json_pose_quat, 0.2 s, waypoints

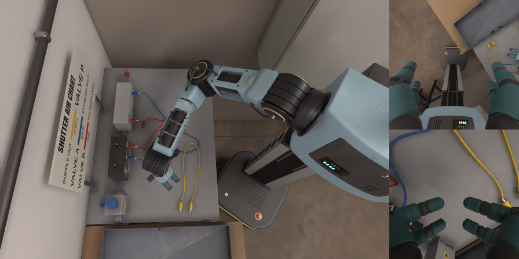R 343 -437 932, -3 -1 -100, 16 99 -1, 24, tips 19 -20 109, 19 20 109, -19 20 109, -19 -20 109. L 411 -13 1366, 0 0 -100, 0 -100 0, 112, tips 19 66 131, 19 -66 131, -19 -66 131, -19 66 131. Base. Camera 444 -291 1847, -33 -15 -93, -56 83 6
{"right": {"position": [0.343, -0.437, 0.932], "rotation": [0.015, -0.081, -0.997, 0.006], "gripper": 0.024, "thumb": [0.019, -0.020, 0.109], "index": [0.019, 0.020, 0.109], "middle": [-0.019, 0.020, 0.109], "ring": [-0.019, -0.020, 0.109]}, "left": {"position": [0.411, -0.013, 1.366], "rotation": [0.002, -1.000, 0.000, 0.001], "gripper": 0.112, "thumb": [0.019, 0.066, 0.131], "index": [0.019, -0.066, 0.131], "middle": [-0.019, -0.066, 0.131], "ring": [-0.019, 0.066, 0.131]}, "base": [0.000, 0.000, 0.000]}

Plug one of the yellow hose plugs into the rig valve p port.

{"right": {"position": [0.360, -0.377, 0.928], "rotation": [0.016, 0.111, -0.994, 0.005], "middle": [-0.019, 0.019, 0.109]}}
